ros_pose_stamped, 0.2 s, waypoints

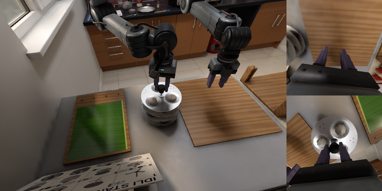R 362 -11 185, 0 0 -100, -43 -90 0, 32. L 369 238 151, 0 1 -100, 24 97 0, 42. Base. Camera 755 -148 587, -67 10 -74, 20 98 -5
right_pose: {position: {x: 0.3619, y: -0.0105, z: 0.1853}, orientation: {x: -0.976, y: 0.219, z: -0.001, w: 0.001}}
right_gripper: {position: 0.0319}
left_pose: {position: {x: 0.3692, y: 0.2379, z: 0.1509}, orientation: {x: -0.120, y: -0.993, z: -0.002, w: 0.001}}
left_gripper: {position: 0.0420}
base: {forward: 0.0000, left: 0.0000, turn_left: 0.000}

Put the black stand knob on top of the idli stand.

right_pose: {position: {x: 0.3642, y: -0.0123, z: 0.1783}, orientation: {x: -0.976, y: 0.219, z: -0.001, w: 0.000}}
right_gripper: {position: 0.0180}
left_pose: {position: {x: 0.3693, y: 0.2380, z: 0.1510}, orientation: {x: -0.120, y: -0.993, z: -0.002, w: 0.001}}
base: {forward: 0.0002, left: 0.0000, turn_left: 0.000}
